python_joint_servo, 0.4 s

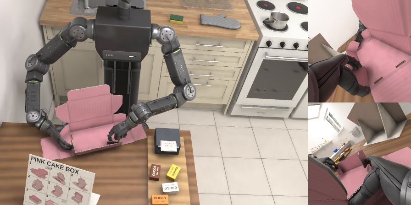R joints 6 49 -25 81 134 -55 -14, 438 -223 865, -26 94 -23, 96 22 -15, 81, tips 11 -32 89, 18 110 90, 3 111 91, -10 111 87, -24 102 72. L joints 33 28 -52 104 55 -62 -17, 454 0 875, 3 -8 -100, -35 93 -8, 55, tips 13 -6 104, 20 -73 105, 6 -74 105, -9 -34 56, -18 -32 50. Torso joints 769. Base. Camera 1424 28 2148, -69 9 -72, 2 99 10
right.servo_j([0.105, 0.859, -0.444, 1.413, 2.333, -0.951, -0.236])
right.gripper.move(0.081)
right.move_thumb(0.011, -0.032, 0.089)
right.move_index(0.018, 0.110, 0.090)
right.move_middle(0.003, 0.111, 0.091)
right.move_ring(-0.010, 0.111, 0.087)
right.move_little(-0.024, 0.102, 0.072)
left.servo_j([0.583, 0.487, -0.916, 1.821, 0.956, -1.074, -0.291])
left.gripper.move(0.055)
left.move_thumb(0.013, -0.006, 0.104)
left.move_index(0.020, -0.073, 0.105)
left.move_middle(0.006, -0.074, 0.105)
left.move_ring(-0.009, -0.034, 0.056)
left.move_little(-0.018, -0.032, 0.050)
torso.move(0.769)
base.move(0.000, 0.000, 0.000)

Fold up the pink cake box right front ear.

right.servo_j([0.119, 0.853, -0.470, 1.395, 2.330, -0.970, -0.199])
right.move_thumb(0.009, -0.032, 0.089)
right.move_index(0.017, 0.109, 0.090)
right.move_little(-0.035, 0.095, 0.078)
left.servo_j([0.624, 0.548, -0.852, 1.857, 1.052, -1.109, -0.305])
left.gripper.move(0.056)
left.move_thumb(0.013, -0.005, 0.104)
left.move_middle(0.005, -0.074, 0.104)
left.move_little(-0.017, -0.032, 0.050)
